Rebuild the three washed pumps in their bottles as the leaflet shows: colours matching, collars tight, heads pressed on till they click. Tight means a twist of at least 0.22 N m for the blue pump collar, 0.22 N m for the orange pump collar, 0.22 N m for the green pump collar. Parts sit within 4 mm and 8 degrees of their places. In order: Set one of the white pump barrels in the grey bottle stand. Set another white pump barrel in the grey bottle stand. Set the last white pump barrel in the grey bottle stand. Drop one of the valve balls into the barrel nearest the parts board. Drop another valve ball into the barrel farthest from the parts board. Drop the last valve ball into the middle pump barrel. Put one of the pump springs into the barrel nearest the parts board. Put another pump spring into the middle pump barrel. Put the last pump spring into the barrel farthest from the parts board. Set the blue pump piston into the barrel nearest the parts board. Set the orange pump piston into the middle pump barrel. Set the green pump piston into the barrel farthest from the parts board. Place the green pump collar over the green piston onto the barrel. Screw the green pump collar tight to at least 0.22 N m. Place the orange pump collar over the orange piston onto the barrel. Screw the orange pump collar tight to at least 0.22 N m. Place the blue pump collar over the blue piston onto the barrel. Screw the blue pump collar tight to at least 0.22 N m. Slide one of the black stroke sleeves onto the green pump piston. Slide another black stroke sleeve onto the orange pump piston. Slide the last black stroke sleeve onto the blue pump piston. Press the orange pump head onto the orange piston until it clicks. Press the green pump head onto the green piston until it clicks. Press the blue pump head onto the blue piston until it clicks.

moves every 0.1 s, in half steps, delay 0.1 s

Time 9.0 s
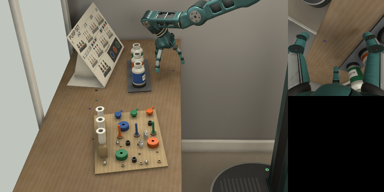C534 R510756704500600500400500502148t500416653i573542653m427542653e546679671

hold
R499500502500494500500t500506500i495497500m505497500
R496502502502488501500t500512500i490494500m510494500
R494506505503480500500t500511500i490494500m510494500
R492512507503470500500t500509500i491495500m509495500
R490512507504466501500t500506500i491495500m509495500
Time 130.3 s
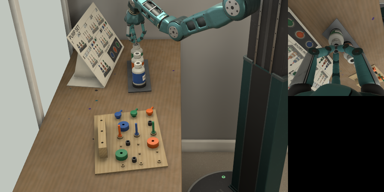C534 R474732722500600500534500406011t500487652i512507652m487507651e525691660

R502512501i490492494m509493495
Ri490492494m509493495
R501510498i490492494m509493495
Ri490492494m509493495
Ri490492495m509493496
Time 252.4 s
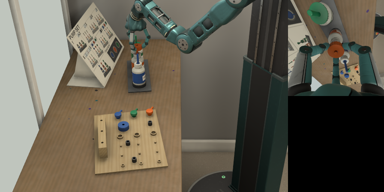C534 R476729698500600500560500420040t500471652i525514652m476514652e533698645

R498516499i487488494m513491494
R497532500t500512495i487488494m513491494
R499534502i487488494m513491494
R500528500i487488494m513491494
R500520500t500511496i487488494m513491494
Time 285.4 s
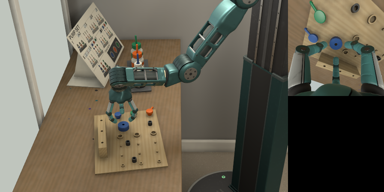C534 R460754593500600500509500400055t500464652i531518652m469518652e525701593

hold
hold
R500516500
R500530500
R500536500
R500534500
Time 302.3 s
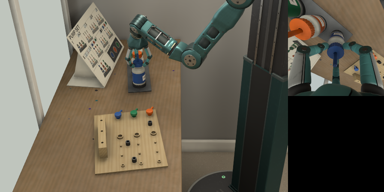C534 R477738675496600502536503407044t500469650i525514651m474515651e539708628

R499500502502408501500t500502501i495497499m505497499
R499500502500454503500t500517494i478487489m523487489
R500500500499512502500t500529486i464479475m537479475
R500500500500570500500t500530484i462478472m538478473
R498500499500606500500t500526487i467481477m534480477
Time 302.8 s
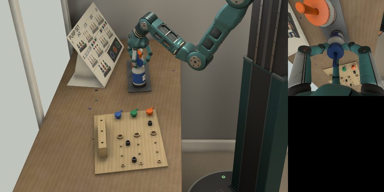C534 R477739675496600502552504415038t500472650i522513650m476514651e541709628

R498500499500616500500t500523489i470483481m531482481
R497498500500618500500t500512495i484491492m517490492
R497498500501618498500t500501500i499500500m501500500
R499498502501564498500t500499500i501500500m499500500
R499500502501472498500
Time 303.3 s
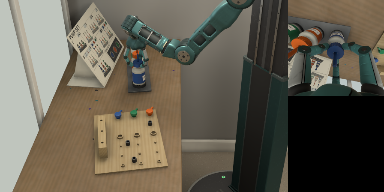C534 R477739675499600505461504408042t500470651i525514651m475515651e528701629

R502500501500408500500
R504500501500386500500
R503500502500384500500i497498499
R502502501500384500500
R499502502500410500500t500510498i486492495m514492495
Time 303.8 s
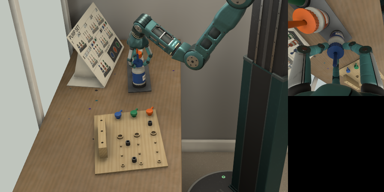C534 R477739675496600502556504417043t500469651i525514651m474515651e541709628

R499500502499454502500t500523491i471483484m530482483
R500500500499512502500t500532483i460477470m541476470
R501500498500570500500t500529485i463479474m537478474
R498500499500606500500t500524488i468482480m533481480
R498500499500616500500t500521490i472484483m529483483
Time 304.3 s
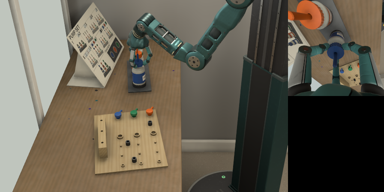C534 R477739675496600502543504410038t500472650i523513650m476514650e541709628

R498500499502616501500t500511496i484491493m516491493
R498500499500616500500t500500501i499500500m501500500
R499500502501564498500t500499500i501500500m499500500
R499500502501472498500t500499500
R502500501500408500500t500500499
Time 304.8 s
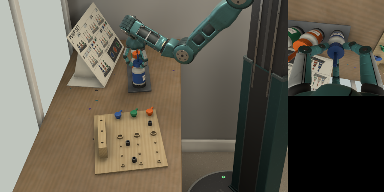C534 R477739675499600505473504404043t500470651i526515651m474515651e530703629

R504500501499388502500
R503500500499384502500
R500500500500384500500
R499500502502410501500t500510498i487492495m514492495
R499500502500454503500t500524491i471483484m530483484
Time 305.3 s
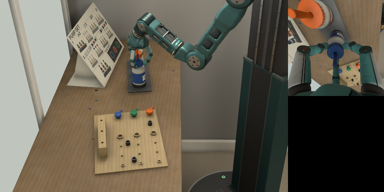C534 R477739675496600501567504426041t500470651i524514651m475515651e542709629

R500500500499512502500t500533483i460477471m540477471
R500500500500570500500t500529485i464479475m536479475
R500500500500606500500t500525488i469482481m531482481
R500500500500616500500t500521490i473484484m527484484
R500500500501616498500t500511496i485491494m515492494
